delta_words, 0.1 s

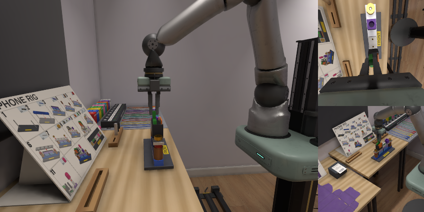R -19 144 613, -1 100 0, 99 1 10, 11. Base. Camera 1129, 0 20 98, 100 1 0

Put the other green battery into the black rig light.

R down 6 close 11 B500500500
